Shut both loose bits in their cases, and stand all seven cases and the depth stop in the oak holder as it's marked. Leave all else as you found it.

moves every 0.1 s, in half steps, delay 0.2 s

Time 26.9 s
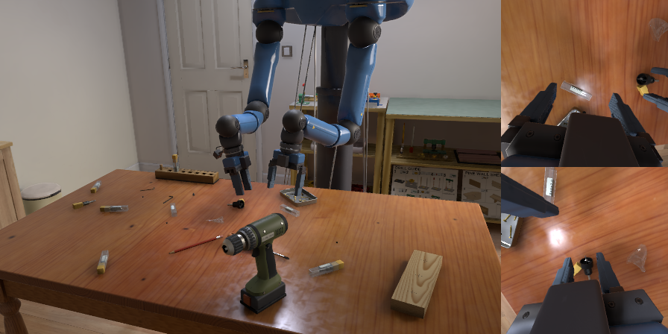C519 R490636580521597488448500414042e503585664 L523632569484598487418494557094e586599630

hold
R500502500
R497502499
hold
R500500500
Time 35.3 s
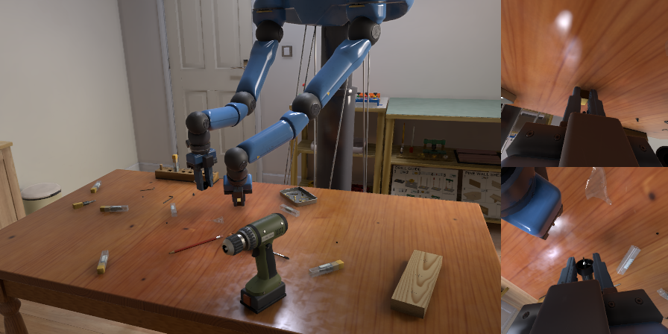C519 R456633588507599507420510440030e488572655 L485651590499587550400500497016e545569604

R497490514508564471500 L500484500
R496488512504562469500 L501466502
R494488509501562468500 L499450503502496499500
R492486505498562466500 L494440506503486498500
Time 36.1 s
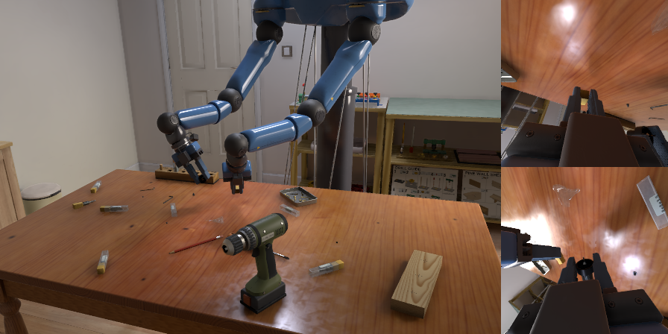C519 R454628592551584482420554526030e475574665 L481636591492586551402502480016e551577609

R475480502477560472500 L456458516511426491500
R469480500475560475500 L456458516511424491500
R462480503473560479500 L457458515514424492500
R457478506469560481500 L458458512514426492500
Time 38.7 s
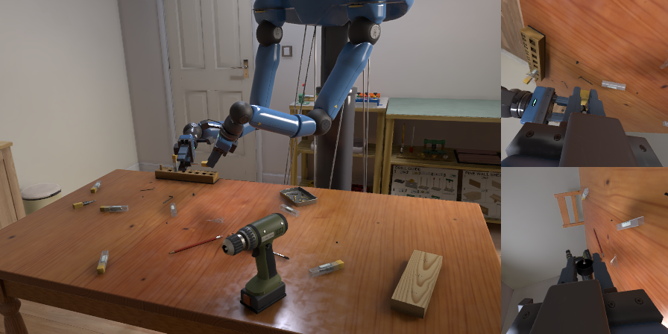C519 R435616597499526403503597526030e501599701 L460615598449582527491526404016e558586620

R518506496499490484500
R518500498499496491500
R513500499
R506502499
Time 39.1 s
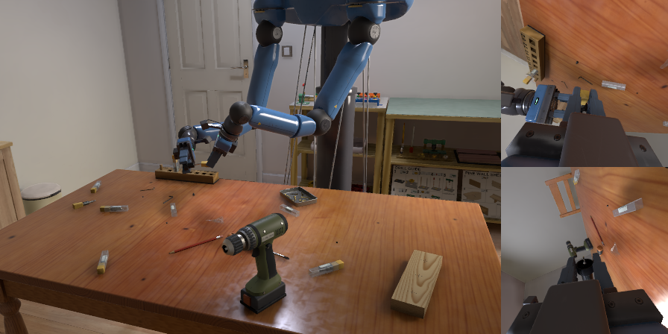C519 R439617596509525403513596526030e498598699 L460615598449582527491526404016e558586620

R503504498
R502504496
R502500499500502504500
R501496502502506511500
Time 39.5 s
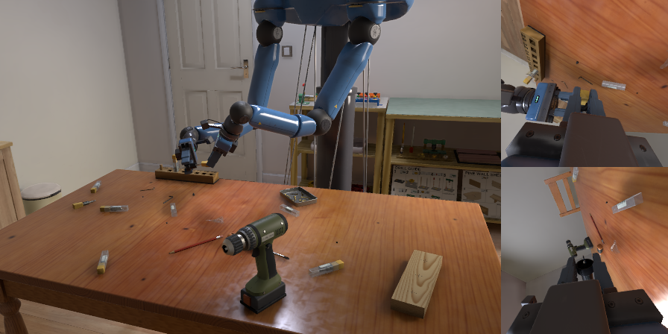C519 R440618596509524403514596525030e499598699 L460615598449582527491526404016e558586620

R502494503501508516500
R503492505500510519500
R503490505502510518500
R506490506501508513500
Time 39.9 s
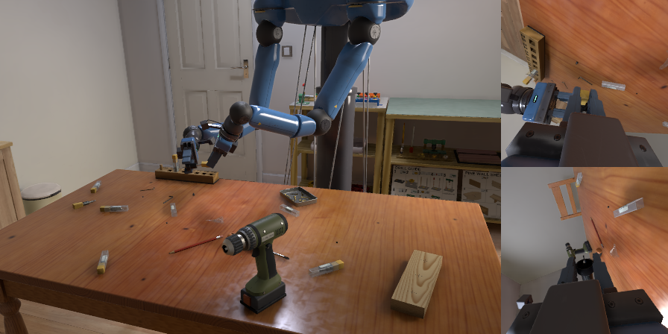C519 R440617596501525403505597525030e503599702 L460616598450582527491526404016e558586620

R509492504501506509500
R511494503500502504500 L500500500499500503500
R507494500501500509500 L502502499500500512500
R504492500501500521500 L500506500501500521500
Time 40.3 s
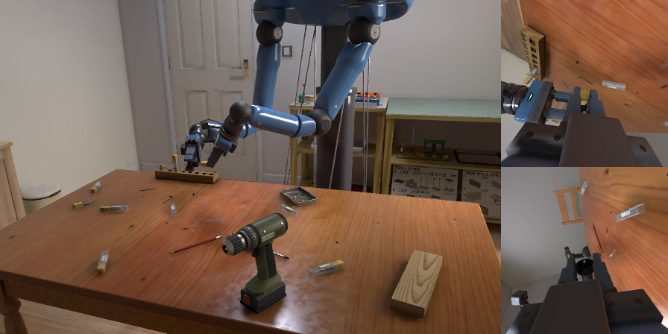C519 R442615597495526404499597526030e507600704 L460615598449582527491526404016e558586620

R503488501503500536500 L498512501504500533500
R503484501504500547500 L497516499505500546500
R504482500503500554500 L496516500506500558500
R507482500506500558500 L494516501505500561500
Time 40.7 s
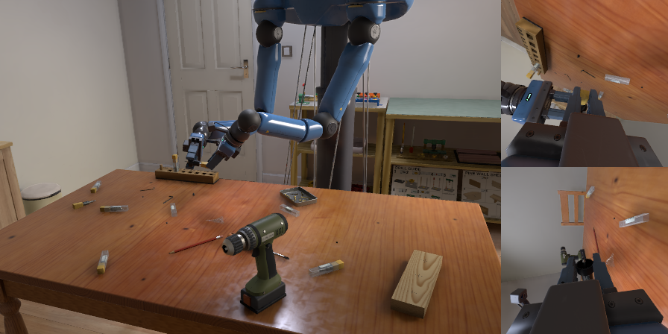C519 R442613597488526404475593528030e510601706 L460618598431566529484525404016e567592623

R508484502506500558500 L492516503507500560500
R508486502505500556500 L489516502505500556500
R508488497504500547500 L490512499504500547500
R508488495502500537500 L492508498503498538500
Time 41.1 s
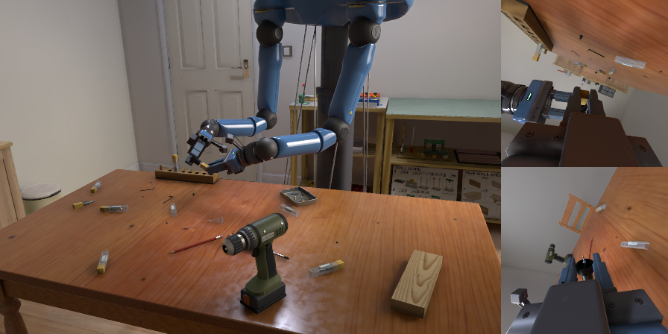C519 R444610597477522405438572531030e514601709 L458621598409529531474519405016e576596626

R506492499500500523500 L494504499502498525500
R500494504500500512500 L497502499500500512500
R498494504 L498498501
R497494499
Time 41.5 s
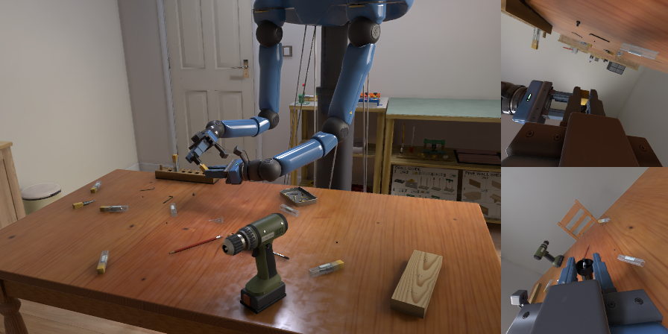C519 R445608597473518405425557532030e516601711 L457623598405509530471515405016e574595625

R497494499
hold
hold
hold
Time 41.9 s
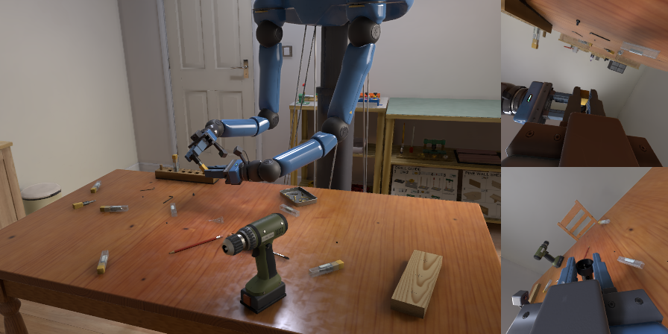C519 R444607597473518405425557532030e515601710 L456623598405509530471515405016e574595625

hold
R498496501
R495492503
R492488503
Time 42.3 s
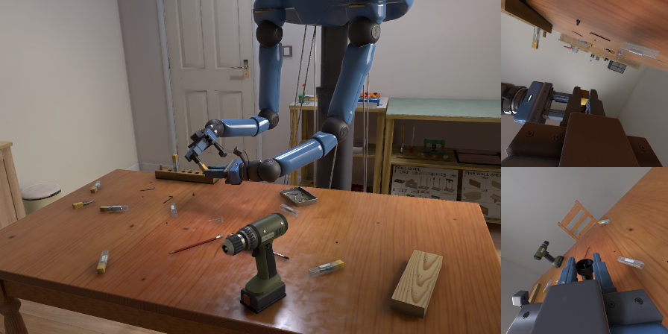C519 R444607597473518405425558532030e515601710 L456623598405509530471515405016e574595625

R487480501
R482474502
R474466504
R468460509501500502500
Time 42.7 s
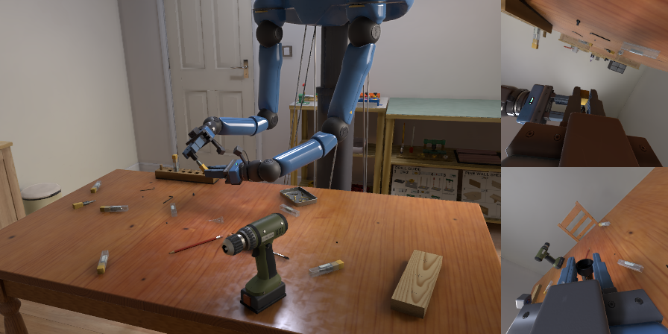C519 R441603597473518405425558532030e514601709 L456623598405509530471515405016e574595625

R458460527501502506500
R452470547503504512500
R448490575504508518500
R445508601506510525500
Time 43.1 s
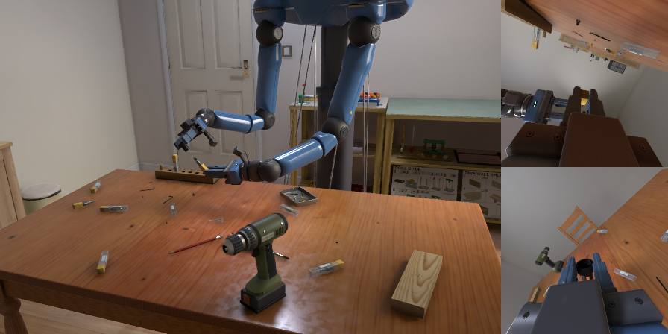C519 R432595603471518406422553534030e510601707 L456623598405509530471515405016e574595625

R444516611506512529500
R442518612506512529500
R442518612506512529500 L500500500
R442518612506512529500
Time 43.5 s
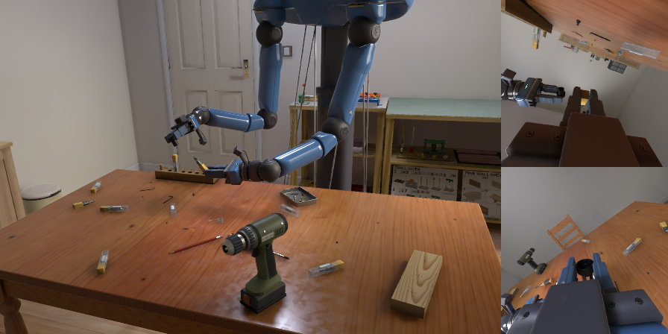C519 R420598626460515409416535542030e515601712 L457623598405509530471515405016e574595625

R444518613506512529500
R444518613506512529500
R446516607505512527500
R452518594506512525500
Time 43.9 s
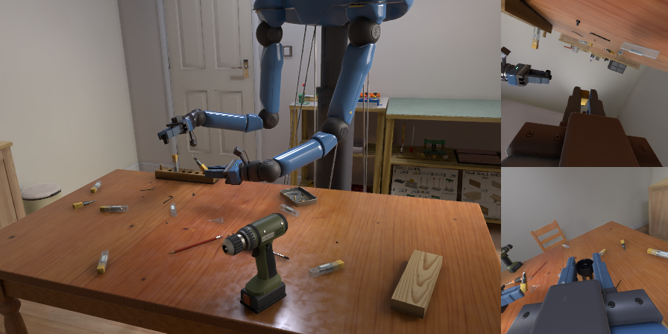C519 R407602651450509414415514550030e515601713 L456623598405509530471515405016e574595625

R465528569504508518500
R477536543502506511500
R489536521
R497530507501500502500
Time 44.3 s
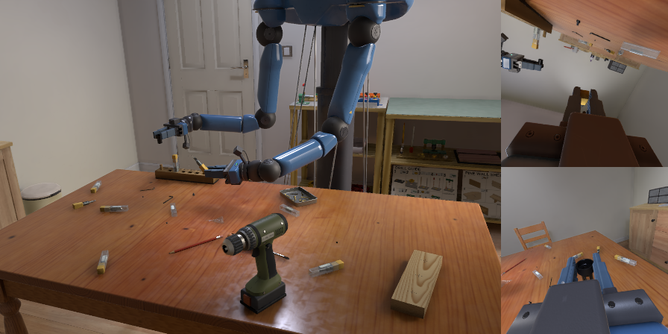C519 R399608667444504417417501556030e511601714 L456623598405510530471515405016e574595625

R500516500
hold
hold
R500500500
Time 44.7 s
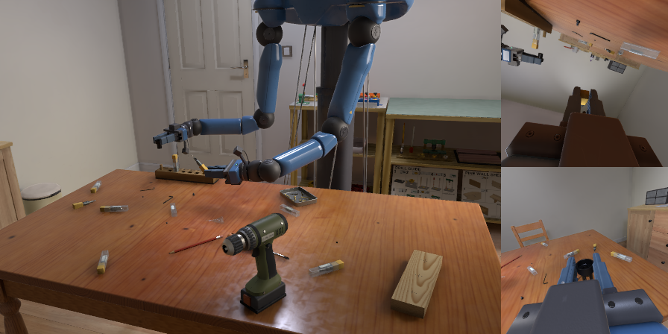C519 R398612667444504417417500556030e511601714 L456623598405509530471515405016e574595625

R500502500
R500514500
R500526500
R500534500
R500538500
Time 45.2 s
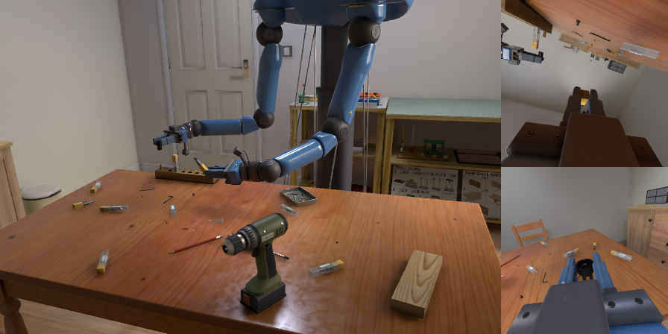C519 R398615667444504417417500556030e510601714 L456623598405509530471515405016e574595625

R500540500
R500540500
R500536500
R500530500
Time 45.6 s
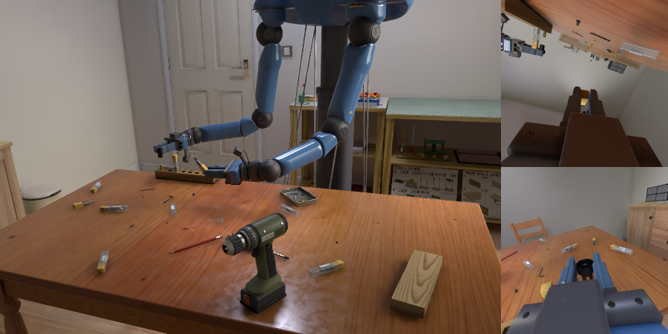C519 R398624667444503417417500556030e508601714 L456623598405509530471515405016e574595625

R500522500
R500516500
R502516499
R502516499
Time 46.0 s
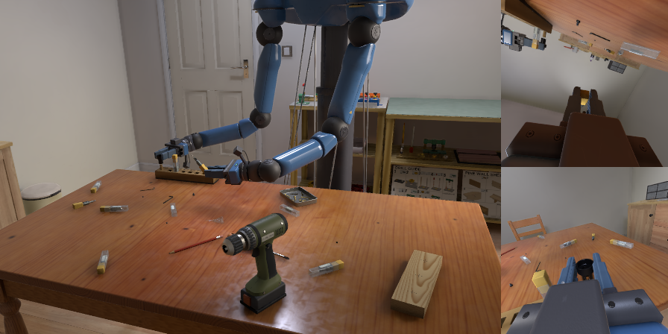C519 R398629667444504417417500556030e506601714 L456623598405509530471515405016e574595625

R501510502
R501504502
hold
hold
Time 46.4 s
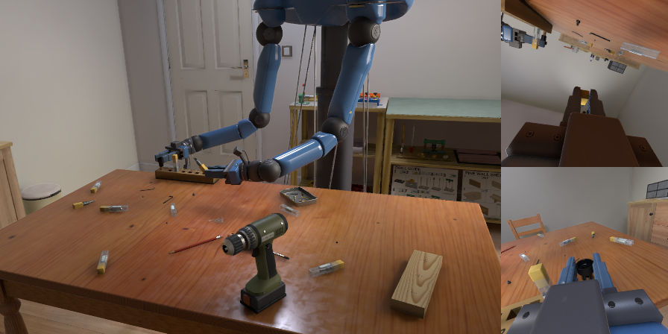C519 R398632667444504417417500556030e505601714 L456623598405509530471515405016e574595625

R500508500
R500518500
R500518500
R500512500500500500510
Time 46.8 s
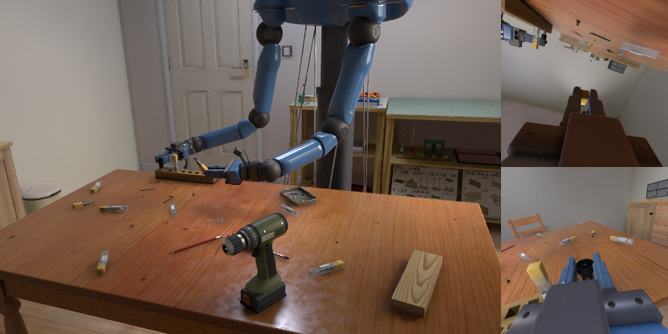C519 R398634667444503417417500556030e504600714 L456623598405509530471515405016e574595625

R500506500500500500507
hold
hold
hold
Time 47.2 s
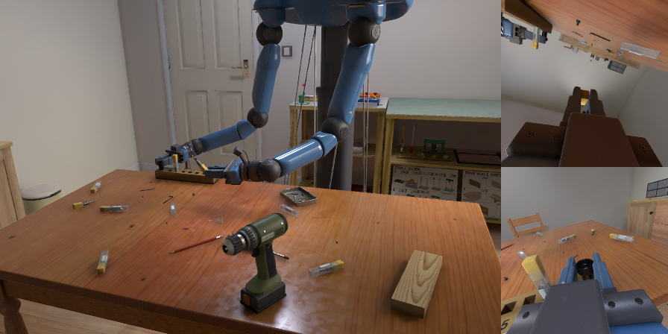C519 R398635667444503417417500556031e504600714 L456623598405509530471515405016e574595625

hold
R502498503 L501498497
R508494514 L507496484493498504500
R518488524 L514494465483494506500
R527484532 L526490436469490510500
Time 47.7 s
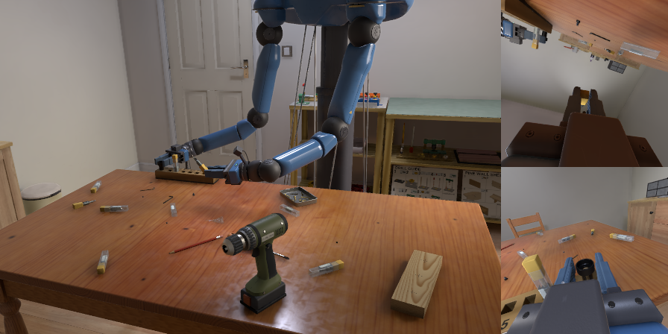C519 R398635668444503417417500556037e505600714 L457622597405509530471514405016e574595625

R538480538501498497500 L536486407456486513500
R563478525504488495500 L541484389446482512500
R588476504507476493497 L543482381441480511500
R610480476513464487500 L545482380440482509500
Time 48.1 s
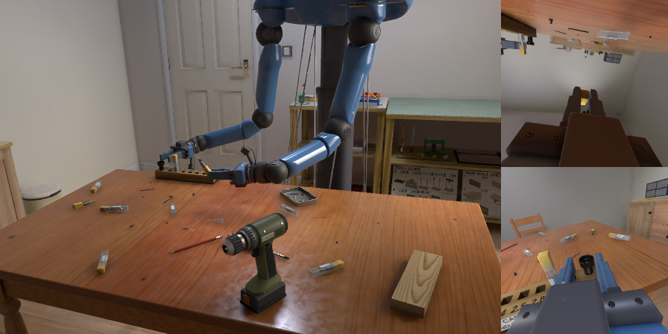C519 R406632675446505416416501554037e514601714 L463620581402509519480486403016e578595622

R625484450518454484500 L547482379438482506500
R628488436523450483500 L546482377438480503500
R627492432524450482500 L546482377437480502500
R619494435524454485500 L547482379438480499500
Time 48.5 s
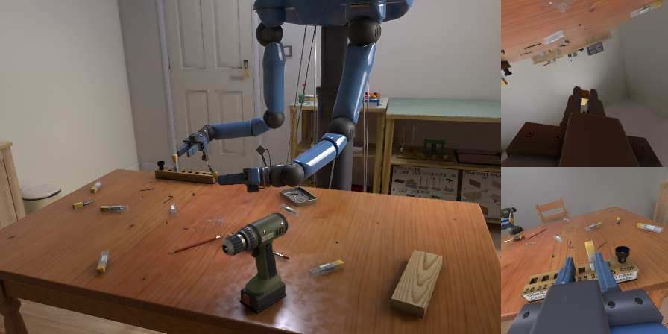C519 R430628669472520406405504530034e526601713 L474616554400508501494442419016e579593614

R578498456516470492500 L545482387443480496500
R529500482508486497500 L527488431465488496500
hold
R498498501
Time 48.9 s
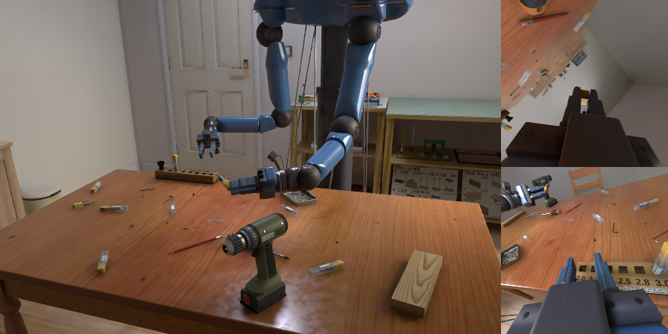C519 R451627658499535406401510505034e531601714 L484613529401507484502413451016e580590606

L498500504
hold
hold
R513502487505496497500 L511486503509504499500
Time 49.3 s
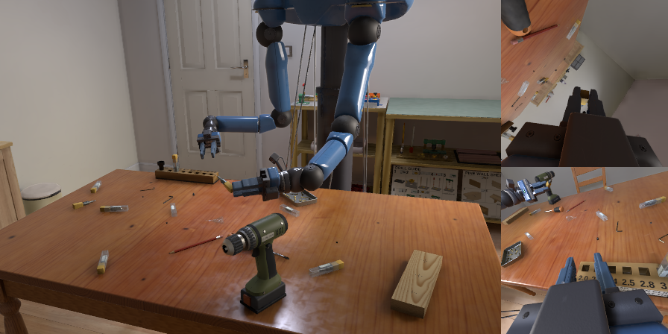C519 R450627658500536407401510504034e530601714 L484613529402507483502412452016e580590606

R529506470510488494500 L524472504520510497500
R553508445521476489500 L536454505533516496500
R575512424532468487500 L545442507542522495500
R587514413539466490500 L539450506535518495500
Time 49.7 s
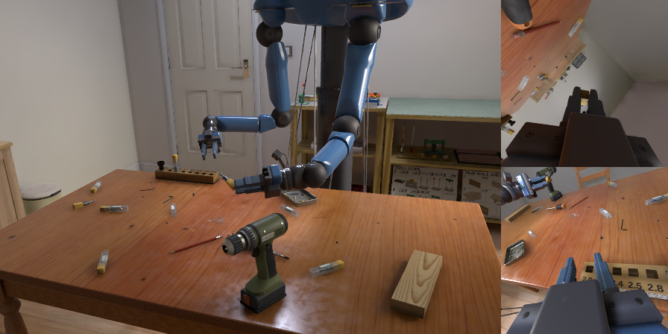C519 R455628653507541409401514498034e530601715 L487609529401509489498418443016e582590605

R591514408542464492500 L525468503522512498500
R590514406545464496500 L512484500512506500500
R588514407542466500500 L503494501
R586514408541468505500
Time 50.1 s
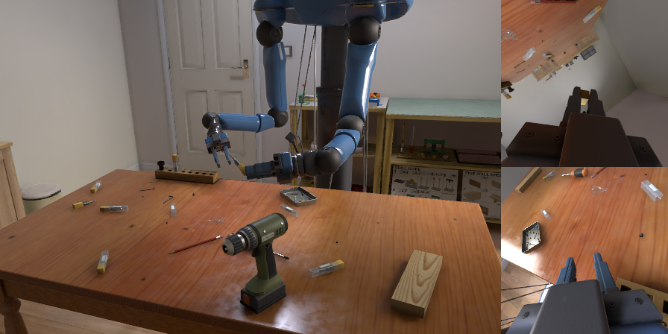C519 R474631634532564431405524478034e521601716 L495599530401513503489432427016e584589602

R585512409541470512500
R583510410537470517500
R582510409534472521500
R580510405532474525500
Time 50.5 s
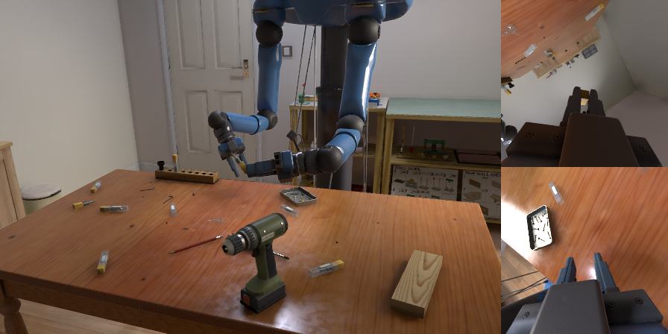C519 R493634614540584463410527464034e510600699 L494599530401513503489433427016e584589602

R577510405527474528500 L500500500
R575508406520476532500
R573506405517476534500
R567504411510478531500
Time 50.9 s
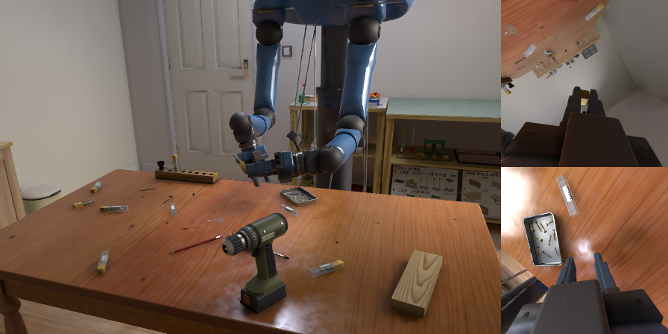C519 R511637593526596490414518452034e512592673 L495600530401513503489433427016e584589602

R557504424505482527500
R538504448501488521500
R522500467499494513500
R509500487499498506500
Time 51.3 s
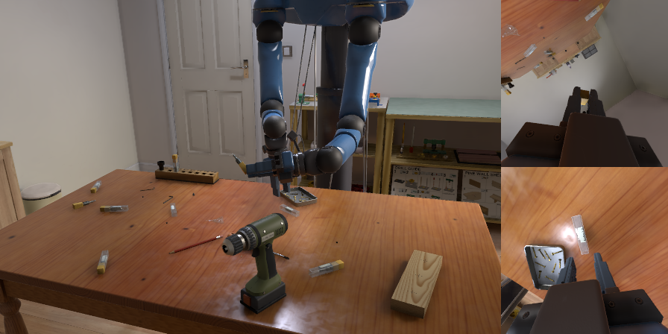C519 R525638575504600500420503440034e521579654 L495599530401513503489433427016e584589602

R501500497
hold
hold
R501510502
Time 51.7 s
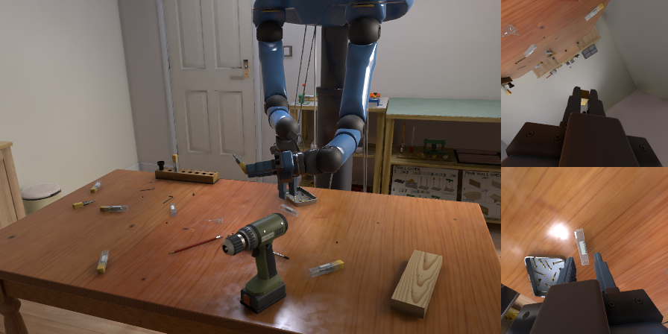C519 R527638572500600500421500439034e522578652 L495599530401513503489433427016e584589602

R502522503
R503534505
R503542505
R502540503
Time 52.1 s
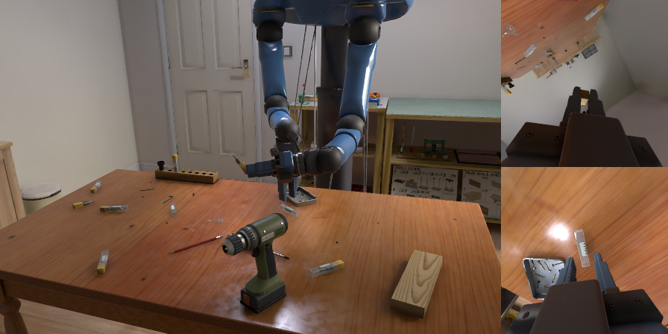C519 R527641573500600500421500439034e522578653 L495599530401513503489433427016e584589602

R501534502
R500528500
R500522500
R500512500
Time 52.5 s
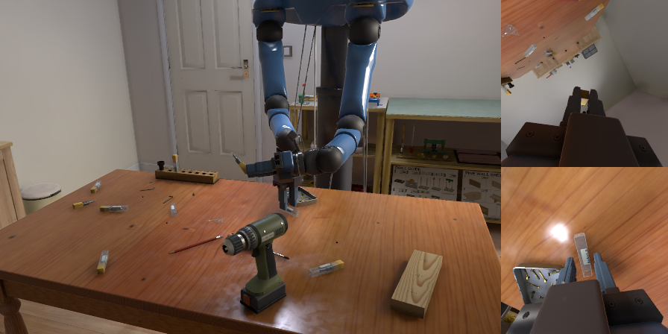C519 R527650573500600500421500439034e522577652 L495599530401513503489433427016e584589602

hold
hold
R500498500500500500466
hold
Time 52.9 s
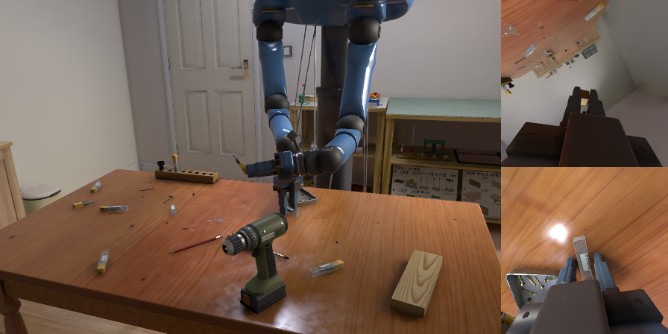C519 R527652573500600499421500439034e522577652 L495599530401513503489433427016e584589602

hold
hold
hold
hold
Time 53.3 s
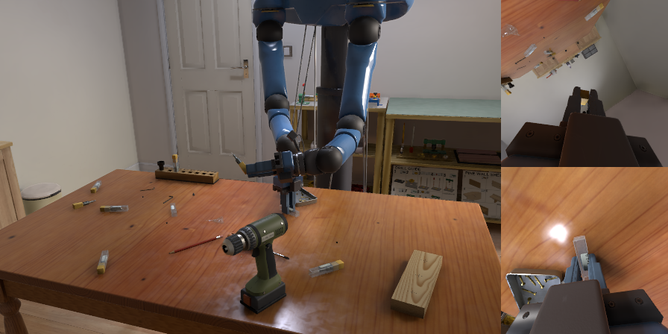C519 R527652573500600500421500439016e522577651 L495599530401513503489433427016e584589602

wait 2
R500490500
R500476500
R498464501
R497456502
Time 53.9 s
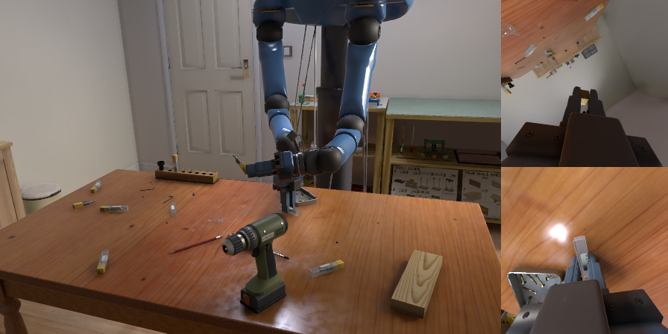C519 R527650573500600499421500439016e522577652 L495599530401513503489433427016e584589602

R486450504497508495500
R470448509492516491500
R447450514484528486500
R429452519478538481500
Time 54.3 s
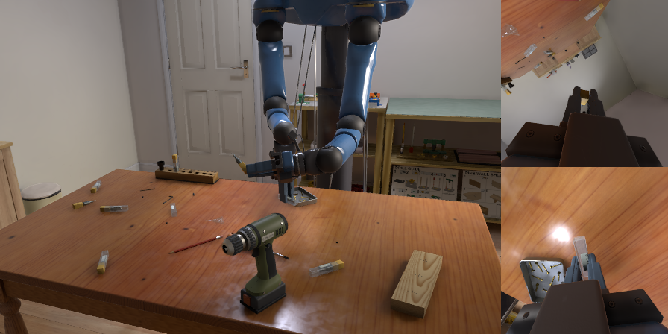C519 R524639574503600496418501443016e520581656 L495599530401513503489433427016e584589602

R417454522476542477500
R412452522475544478500
R412452522475546478500
R414452521473546477500
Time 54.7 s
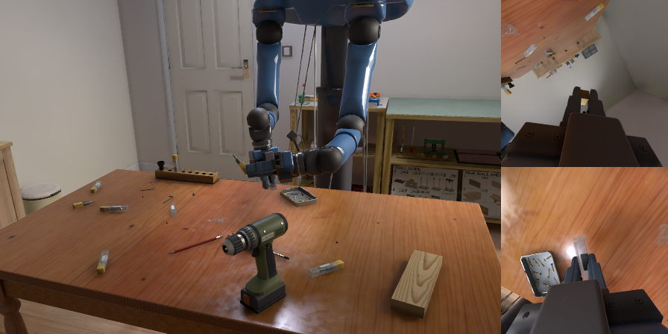C519 R507629578515596476405507470016e511590669 L494599530401513503489433427016e584589602

R413450519472544478500
R411448520472544478500 L499500503
R408448520472542478500 L491500515505500497500
R408450520472542478500 L482500535513500494500
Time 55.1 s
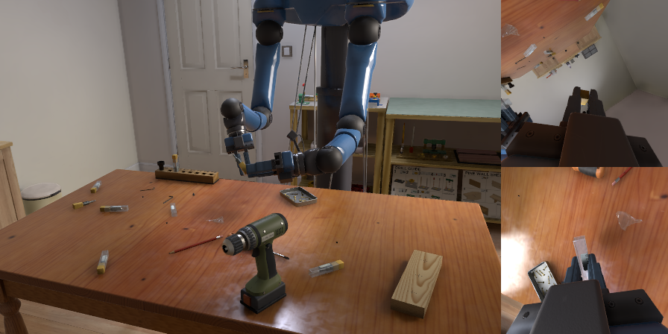C519 R487617582519585451402522501016e505594681 L495599530401513503489433427016e584589602

R410448521472542478500 L465502564525500487500
R408446522470542479500 L451504592535500480500
R408446522468540480500 L445504608538498478500
R408446522468538480500 L442506614543498478500
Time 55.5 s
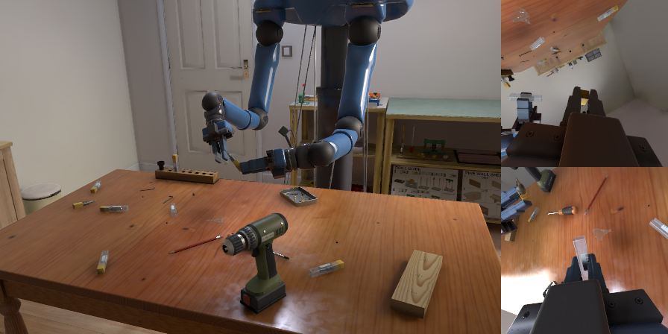C519 R467606587513569429412541524016e501596689 L487600544403522506483448416016e583592610

R406448523468538480500 L440506618544500477500
R406448523468538480500 L440504618544500477500
R406446523467536481500 L441504617544500477500
R411446523465534482500 L443504616544500477500
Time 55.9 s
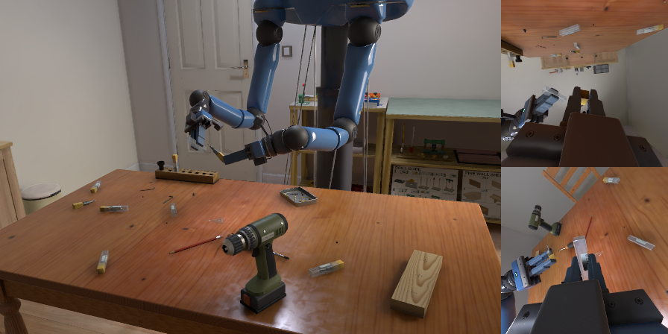C519 R446594592499549413430562535016e499597695 L473602569407535514478481404016e580595620

R422454523469530484500 L448502606538500478500
R437464520475524487500 L455500590533500482500
R464480513480518491500 L468502562525500487500
R491496508484514493500 L483502537515500493500
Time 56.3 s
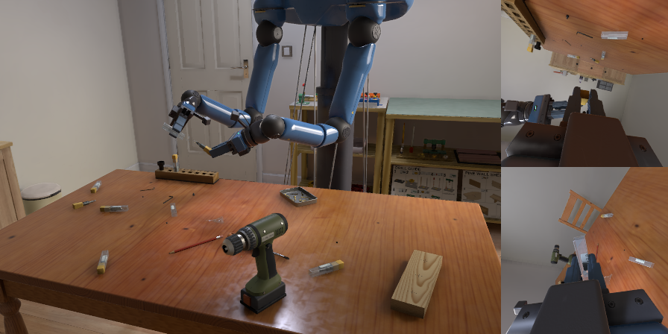C519 R428584597484529406446578533016e497597697 L461602592414543526478514403016e574595624

R520512502491508496500 L493500516508500497500
R538522497 L500498504
R536520497500500500500
R523512500 L500498500
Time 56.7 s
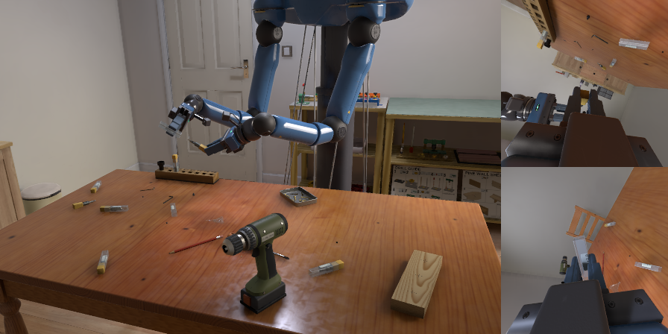C519 R431586597478522405451582530016e502599701 L459603597415544529479522405016e573594625

R512506500
hold
hold
hold
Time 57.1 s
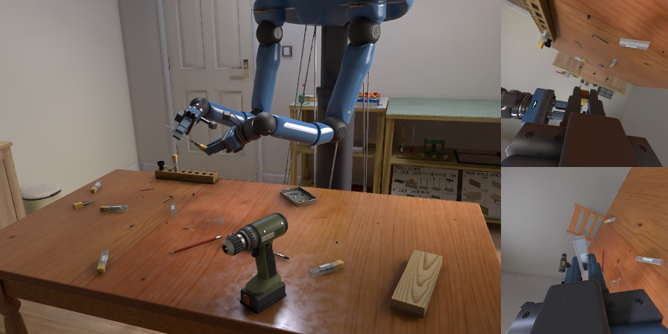C519 R434588597479522405451582530016e505600702 L459603597415544529479521405016e573594625

R502502503
R506504506497502499500
R512508504
R522512501
R525512498
